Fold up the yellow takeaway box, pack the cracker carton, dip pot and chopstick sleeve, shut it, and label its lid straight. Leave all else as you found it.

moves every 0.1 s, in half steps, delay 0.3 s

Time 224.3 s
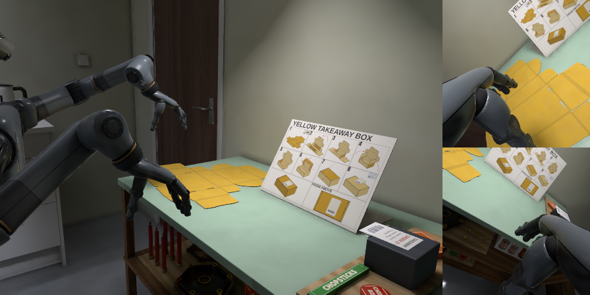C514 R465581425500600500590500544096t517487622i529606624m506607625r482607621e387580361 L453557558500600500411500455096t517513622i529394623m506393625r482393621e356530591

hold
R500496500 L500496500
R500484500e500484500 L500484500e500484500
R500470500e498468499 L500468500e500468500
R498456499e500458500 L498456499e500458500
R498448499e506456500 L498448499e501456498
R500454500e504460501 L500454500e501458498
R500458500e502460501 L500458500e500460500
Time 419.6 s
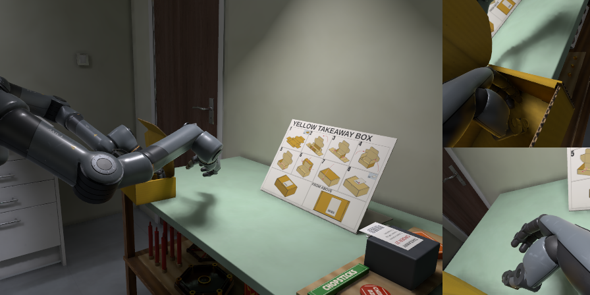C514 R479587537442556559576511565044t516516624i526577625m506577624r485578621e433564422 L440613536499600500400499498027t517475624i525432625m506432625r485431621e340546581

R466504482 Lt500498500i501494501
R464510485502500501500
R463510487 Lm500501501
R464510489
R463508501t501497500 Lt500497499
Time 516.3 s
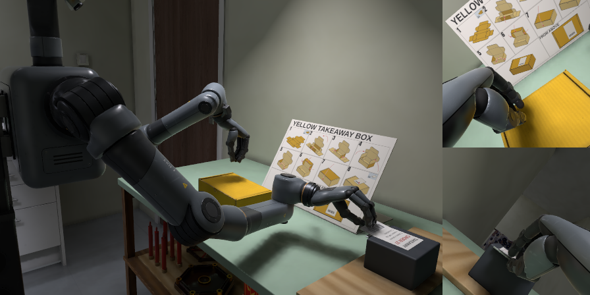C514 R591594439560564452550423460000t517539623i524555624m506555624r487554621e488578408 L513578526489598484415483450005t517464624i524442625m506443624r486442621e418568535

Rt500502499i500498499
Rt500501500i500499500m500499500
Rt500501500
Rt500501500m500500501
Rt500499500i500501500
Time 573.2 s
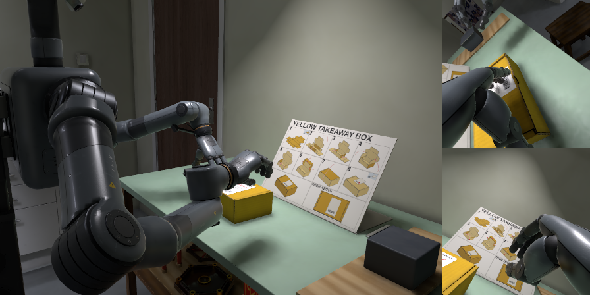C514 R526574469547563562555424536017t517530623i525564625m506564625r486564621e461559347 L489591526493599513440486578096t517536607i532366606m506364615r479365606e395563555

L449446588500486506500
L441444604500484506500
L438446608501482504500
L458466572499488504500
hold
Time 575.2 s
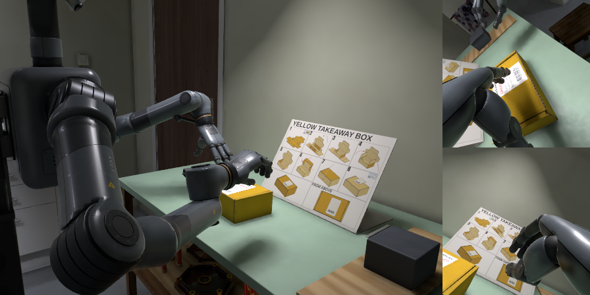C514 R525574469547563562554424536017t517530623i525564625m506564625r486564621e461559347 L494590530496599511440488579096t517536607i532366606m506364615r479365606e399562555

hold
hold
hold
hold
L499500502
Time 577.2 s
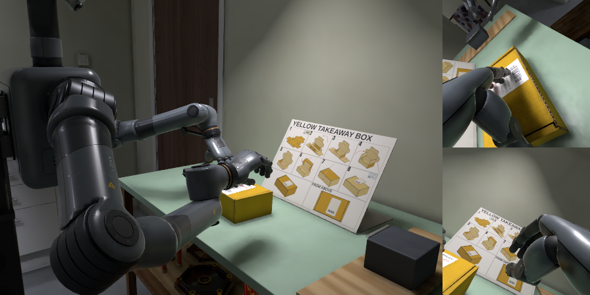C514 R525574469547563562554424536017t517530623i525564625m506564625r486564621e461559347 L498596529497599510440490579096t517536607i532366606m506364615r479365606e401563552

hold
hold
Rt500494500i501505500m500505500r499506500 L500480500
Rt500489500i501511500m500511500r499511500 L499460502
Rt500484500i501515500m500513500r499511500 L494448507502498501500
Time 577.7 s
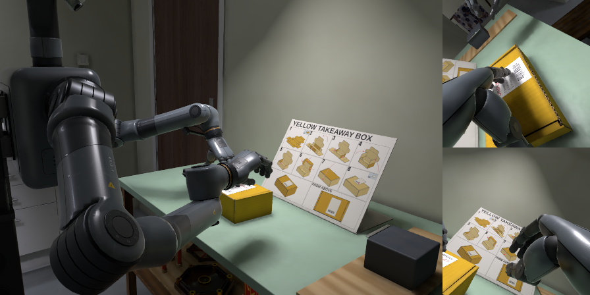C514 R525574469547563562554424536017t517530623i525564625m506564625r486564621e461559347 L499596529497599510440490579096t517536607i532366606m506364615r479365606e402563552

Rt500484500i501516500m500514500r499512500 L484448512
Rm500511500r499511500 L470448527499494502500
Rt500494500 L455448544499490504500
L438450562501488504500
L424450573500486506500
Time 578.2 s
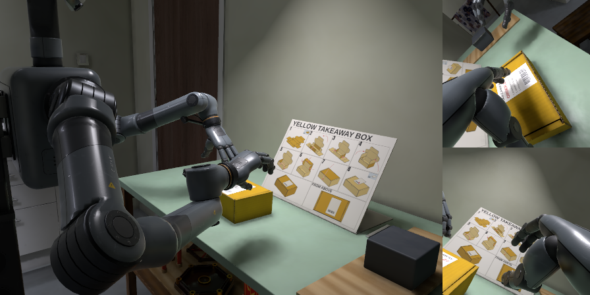C514 R525574469547563562554424535055t517511624i527583625m506582625r484581622e461559347 L496584533496599511438489578096t517536607i532366606m506364615r479365606e401559555

Rr500501500 L411450586500484506500
L408454589500482506500
L439472558
L478490521499496504500
hold
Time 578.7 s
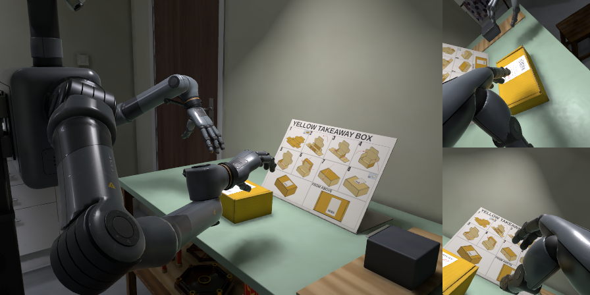C514 R525573470547563562554424536060t517508624i527585625m506585625r484585621e461559347 L473570555491599510427486567096t517536607i532366606m506364615r479365606e383555563

R505502497
L502500499
R498498501 L498500501
L498500501
hold
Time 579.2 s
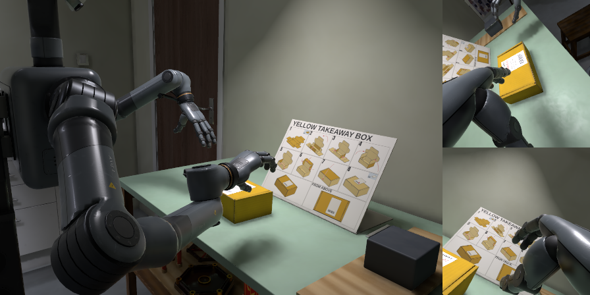C514 R526574469547563562554424536060t517508624i527585625m506585625r484585621e461559347 L472569555489599510427485567096t517536607i532366606m506364615r479365606e381554564

hold
hold
R498498499
hold
hold
hold
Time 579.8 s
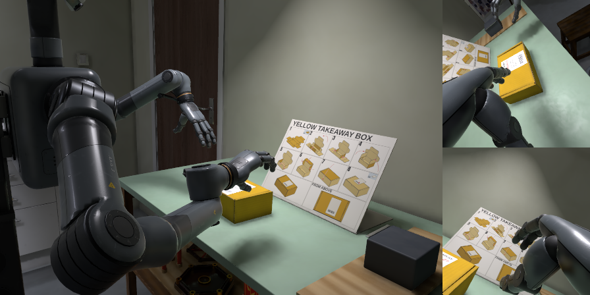C514 R526573469547563562554424536060t517508624i527585625m506585625r484585621e461559347 L472569555489599510427485567096t517536607i532366606m506364615r479365606e381554564

hold
hold
hold
hold
hold
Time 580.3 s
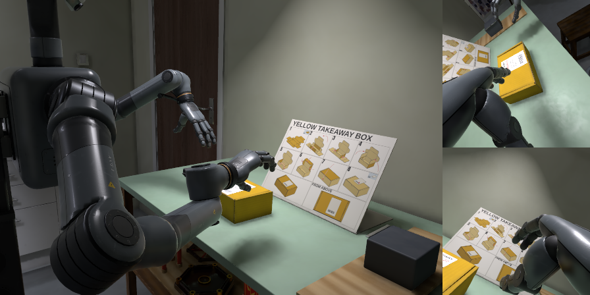C514 R525573469547563562554424536060t517508624i527585625m506585625r484585621e461559347 L472569555489599510427485567096t517536607i532366606m506364615r479365606e381554564

hold
hold
hold
hold
hold
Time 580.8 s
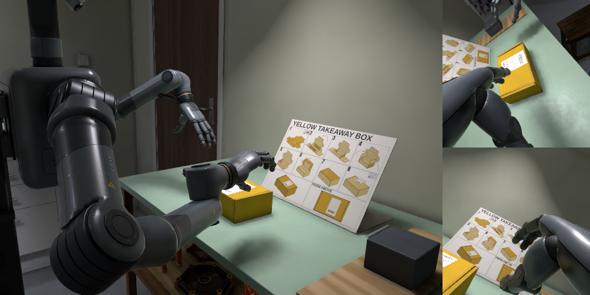C514 R525573469547563562554424536060t517508624i527585625m506585625r484585621e461559347 L472569555489599510427485567096t517536607i532366606m506364615r479365606e381554564

done
